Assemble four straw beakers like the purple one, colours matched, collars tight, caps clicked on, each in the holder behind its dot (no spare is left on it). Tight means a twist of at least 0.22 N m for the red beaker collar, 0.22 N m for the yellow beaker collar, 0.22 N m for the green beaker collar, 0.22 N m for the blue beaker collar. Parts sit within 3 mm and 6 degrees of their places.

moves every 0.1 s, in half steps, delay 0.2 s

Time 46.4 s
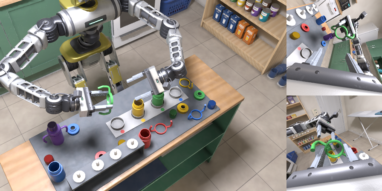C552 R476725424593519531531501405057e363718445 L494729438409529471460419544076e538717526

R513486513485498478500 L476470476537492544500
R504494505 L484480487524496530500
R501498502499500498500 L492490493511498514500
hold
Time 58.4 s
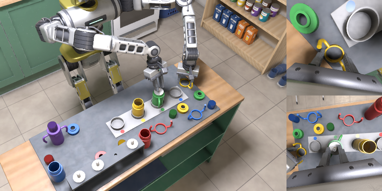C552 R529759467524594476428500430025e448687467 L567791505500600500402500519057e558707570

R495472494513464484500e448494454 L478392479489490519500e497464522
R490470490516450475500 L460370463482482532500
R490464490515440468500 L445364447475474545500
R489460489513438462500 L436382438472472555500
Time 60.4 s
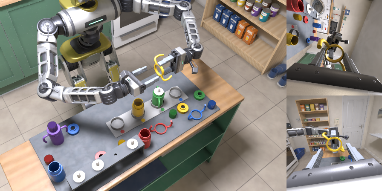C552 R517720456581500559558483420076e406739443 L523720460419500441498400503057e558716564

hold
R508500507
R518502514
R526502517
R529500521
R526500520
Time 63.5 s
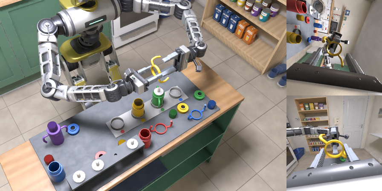C552 R521721458581502559558483420059e410739443 L529720464419501441498400501076e558716566

R481554495461498541500e485430481 L554544516562492492500
R481564495456496547500e499426486 L557552514574488490500
R482566494456496550500 L558554515578480489500
R481564492456494550500 L558554515577474488500
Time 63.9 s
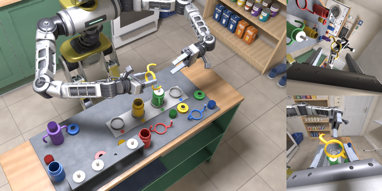C552 R516730456576535555564479426059e405729440 L541728470422526443495407464076e558710569

R477564493454494552500 L561554516574468485500
R475562491454494552500 L562554517572464484496e484456467
R474560490457492552500 L562552517566458481500
R474556490458490553500 L565550518564454478500
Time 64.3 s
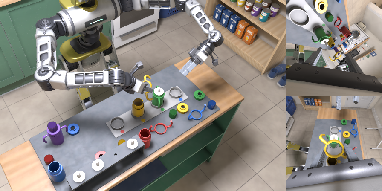C552 R511745455552577538575482436059e410715439 L555740473438563454501442418076e557701564

R474552490460490552500 L565550518560450476500e484486467
R477548490462492548500 L563550519556446471500e490502467
R482536494471494538500 L565552520551444468500e490508467
R488522494483496524500 L563558519544442465500e490512465
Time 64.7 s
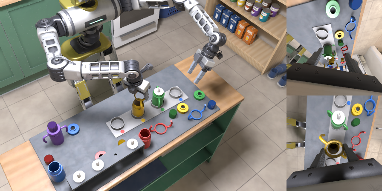C552 R506756452519597515583492445059e423705444 L567750477460587471524479405072e553695556

R495516497491498512500 L556578517535448467500e494530464
R498516501 L546596513526458472500e494542467
R501512502 L529600508516474482500e495550474
R500504500 L511590504507488492500e497544480
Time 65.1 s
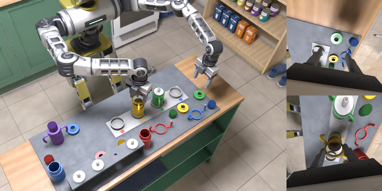C552 R503762451499600500585501448059e432703448 L582766482494600495563500422072e551698548

L503562500e498532491
L500534500499500498500
R500500500
L500504500
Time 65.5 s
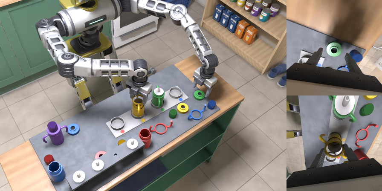C552 R503763451499600500585501448059e432704448 L585783483500600500569500428072e550708543

hold
hold
R502504499 L500508500
R502508499500500497500 L500520500
R502520499 L499532498
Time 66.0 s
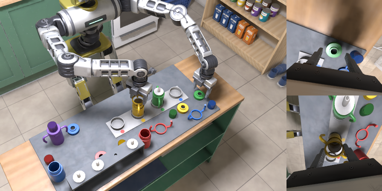C552 R503763451499600500586501448059e432704448 L585784483500600500569500428072e551709543

R499528498 L499536498
R500530500 L499526498
R500526500 L500512500500500500460
R500520500 L500502500500500500460
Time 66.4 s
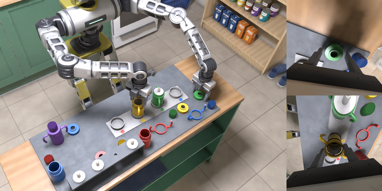C552 R503766451500600500586500448059e431706448 L585789483500600500569500428072e550712542

R500514500 L500500500500500500460
L500500500500500500490
R500500500500500500514 L500500500500500500490
L500500500500500500490
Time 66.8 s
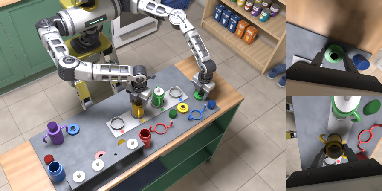C552 R503772451500600500586500448059e431708447 L585791483500600500569500428057e550713542

hold
hold
L500496500
L500482500
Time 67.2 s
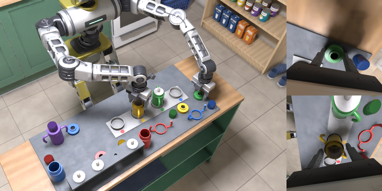C552 R503772451500600500586500448073e432708447 L585791483500600500569500428057e550713542

R500498500 L497460500
R500482500 L481430495
R499460498 L459404489501498502500
R494434489499506498500 L424392481501494502500
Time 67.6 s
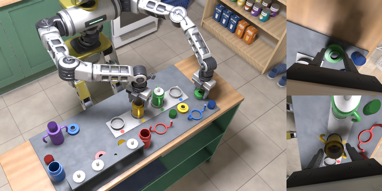C552 R503772451500600500586500448073e432708447 L584787482500600500569500428057e550711543

R489422476498516497500 L392394473500492500500
R472438445494536492500 L374406469500492500500e477424500
R456468412491556489500 L368422469501492502500
R446488390492570483500 L367454467501492502500
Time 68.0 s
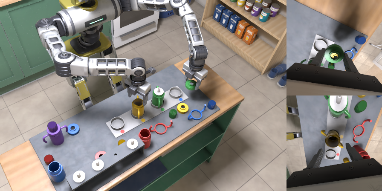C552 R501757447502600498580497440073e429702447 L565762477501600499572499431057e550695547

R441498381492578481500e423494477 L370482468501492502500
R439500377493580478500 L389496473501494502500
R439498377496578475460 L414498478501496502500
R439500377497578474460 L450502488
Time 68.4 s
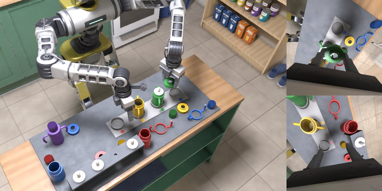C552 R490754422512599489536485408073e414699441 L537754470501600500576500435057e543684542

R439500377499578473467 L481504495498498501500
R440498379501576469500 L496508498
R441498381504574466500 L500512500
R446500390505568468500
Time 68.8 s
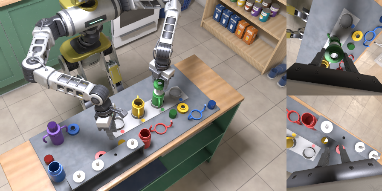C552 R476754394522595478474483405031e401702439 L528754468500600500578500437057e539683537

R453498405503556472500
R469498438502536480500
R485502468500518490500 L500500500
R497510490500506497500
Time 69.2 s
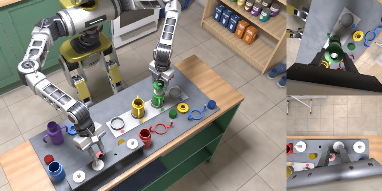C552 R465754372531590469431498427031e395706438 L528755468500600500578500437057e539683537

R499516498
R501512502
R501504502
hold
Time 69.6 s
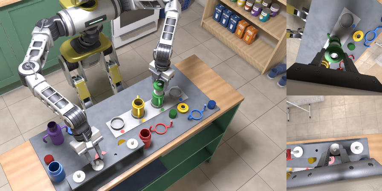C552 R464756369531589468428500431031e395708438 L528755468500600500578500437057e539683537

hold
L500512500
L501524502
L503538500
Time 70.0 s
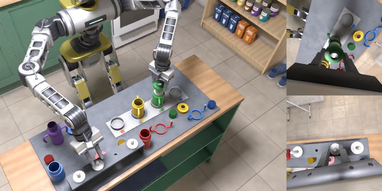C552 R464756369531589468428500431031e395708438 L528755468500600500578500437057e539683537

L502544499
L500542500
L500532500
L500522500500506500500
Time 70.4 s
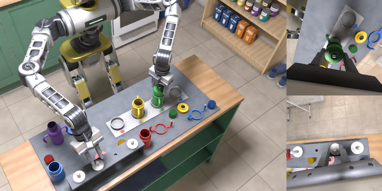C552 R464756369531589468428500431031e395708438 L528764468500600500578500437057e540687536

L500516500500518500500
L500514500500552500500
L500514500500586500500
L500514500500606500500
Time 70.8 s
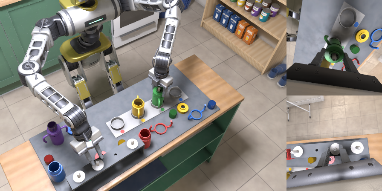C552 R464756370532589468428500431031e395708438 L528767468500600500570500429057e540689535

L500514500500612500500
L500514500500614500500
L501514502500614500500e506514501
L501514502502614499500
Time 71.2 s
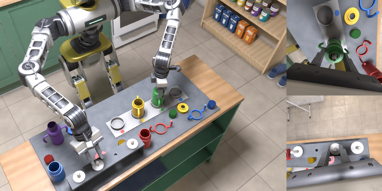C552 R464756370532589468428500430031e395708438 L528767468500600500499500400057e542693536

L500514500502614499500
L501514502502614499500
L501514502501614502500
L501514502503614500500
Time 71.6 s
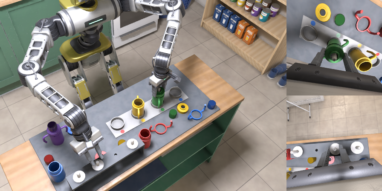C552 R464756370531589468428500431031e395708438 L528767468501600500423500436057e544695536

L501514502502614499500
L501514502502614499500
L501514502502614499500e503512500
L501514502502614499500e502510499
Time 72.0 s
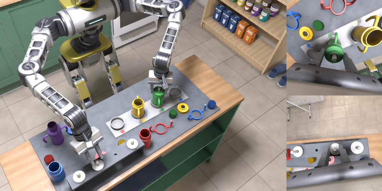C552 R464756370532589468428500431031e395708438 L528768468500600499401500516057e545699537

L501514502502616499500e502510499
L501514502502616499500
L501514502502614499500
L503514500502614499500
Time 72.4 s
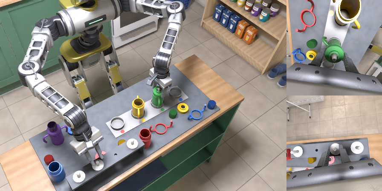C552 R464756370532589468428500431031e395708438 L528768468500600500448500586057e545700537

L501514502500614500500
L501514502500614500500
L501514502500614500500
L501514502500614500500e502510499
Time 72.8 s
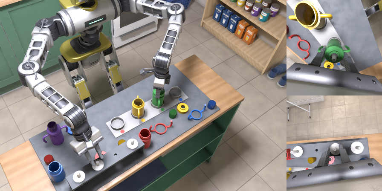C552 R464756370532589468428500430031e395708438 L528768468500600500531500595057e546703537

L501514502500614500500e500506497
L500512500502608499500
L500510500502596499500
L501506502501562502500
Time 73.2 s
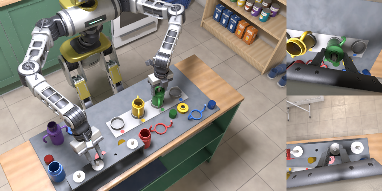C552 R464756370531589468428500431031e395708438 L528768468500600500592500539057e546704537

L501502502501528502511
hold
hold
hold
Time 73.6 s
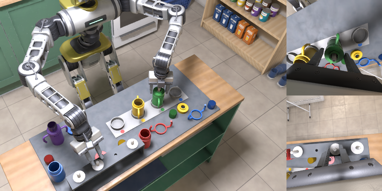C552 R464756369531589468428500431031e395708438 L528768468500600500600500502068e547705537

L500498500
L500496500
L500492500500496500500
L500482500500470500500
L500474500500440500500
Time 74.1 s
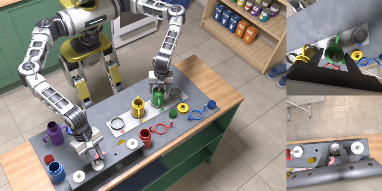C552 R464756369531589468428500431031e395708438 L528768468500600500600500502068e546705537

L500480500500414500500
L500494500500396500500
L500500500500390500500e497486500
L500500500499388498474
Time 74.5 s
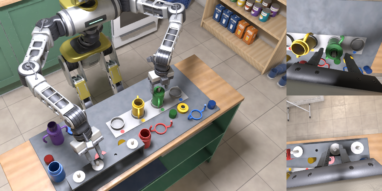C552 R464756369531589468428500431031e395708438 L528764468500600500591500542068e546702537

L500500500499388498500
L500500500500388500500
L500500500498386501500
L500500500498386501500e497488500
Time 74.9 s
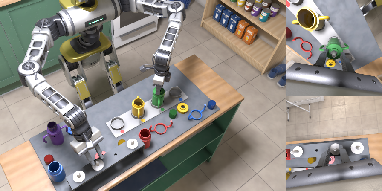C552 R464756369531589468428500431031e395708438 L528764468501600500518500598042e546700537

L500500500500388500500
L500500500500388500500
L500500500500388500500
L500500500500388500500e494484499
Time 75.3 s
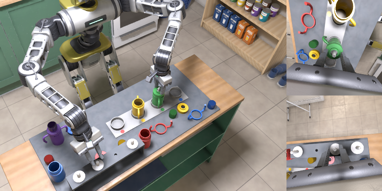C552 R464756369531589468428500431031e395708438 L528763468500600500437500578042e545698537

L499500498500388500500
L500500500500388500500
L501502502500386500500
L500500500499386498500
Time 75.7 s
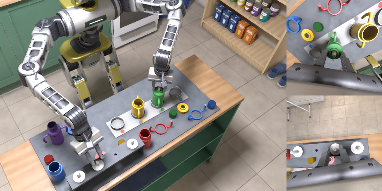C552 R464756369531589468428500431031e395708438 L528763468500600500400500503042e544695537

L500498500499388498500e492478499
L500500500500390500500
L500500500500394500500
L500502500500404500500
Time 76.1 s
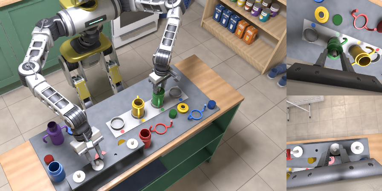C552 R464756369531589468428500431031e395708438 L528763468501600500432500426042e543692537

L500508500500440500500
L500516500500476500500
L500522500
L500526500
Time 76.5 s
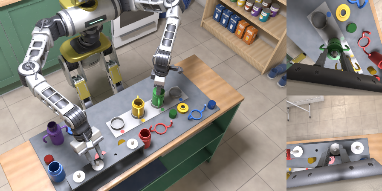C552 R464756369531589468428500431031e395708438 L528765468500600500483500401042e542690536

L500528500
hold
hold
hold
hold
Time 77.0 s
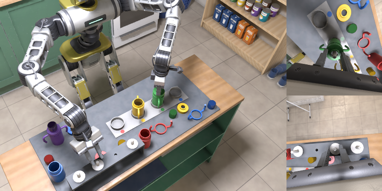C552 R464756370532589468428500430031e395708438 L528765468501600500485500401042e542690536

hold
R503504495
hold
R505504496500500500500
R503502498
hold
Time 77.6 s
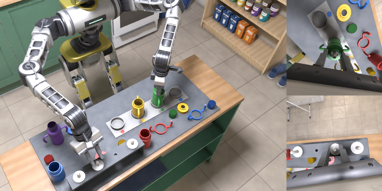C552 R464756369532589467428500431031e396708438 L528765468501600500485500401042e542690536

L501528502500506500500
L501530502500530500500
L500532500501560502500
L500534500501588502500
L501538502501606502500
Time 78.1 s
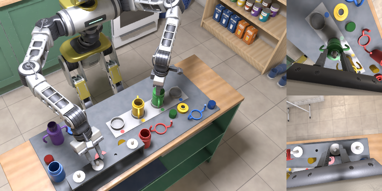C552 R464756369532589467428500431031e396708438 L528765468501600500470500405042e542691536

L501540502501614502500
L501544502501616502500e506524498
L500548503503616500500e506526498
L500550503503616500500e508534497
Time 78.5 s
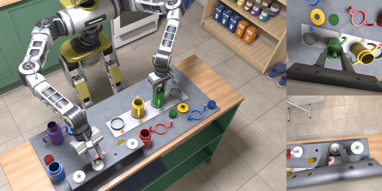C552 R464756370532589467428500431031e396708438 L528765468501600499412500453042e543694536

L500552503503616500500e509536498
L500554503503616500500e507532499
L501554504503616500500
L502554503504616499500
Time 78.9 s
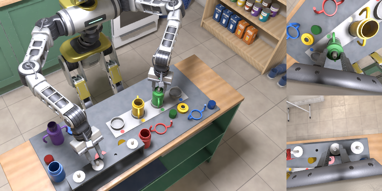C552 R464756370532589467428500431031e396708438 L528765467501600499407501537042e544696536

L502552503504616499500
L501552504503616500500
L501552504503616500500
L501552504502616499500
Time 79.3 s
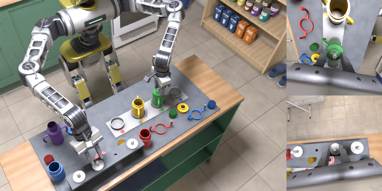C552 R464756370532589467428500431031e396708438 L528765467500600499467501594042e545699536

L501552504502616499500e504524499
L502552503503616500500e503524498
L502552503503616500500e504526499
L502552503503614500500
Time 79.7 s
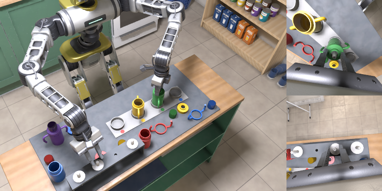C552 R464756370532589467428500431031e396708438 L528765467501600499541501591042e546701537

L502552503503600500500
L502552503503582500500
L502552506503562500500
L501552504503542500500
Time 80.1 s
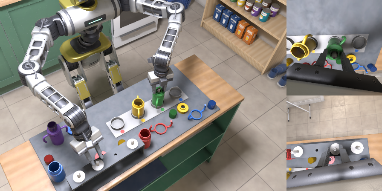C552 R464756370532589467428500431031e396708438 L528765467501600499596500527042e546702537

L502552503504524499500
hold
hold
hold
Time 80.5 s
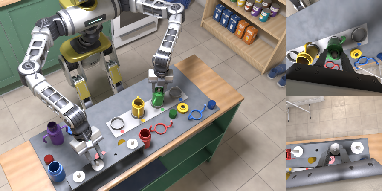C552 R464756370532589467428500431031e396708438 L528765467500600499600500504042e546703537

hold
R503506495
R505508493
hold
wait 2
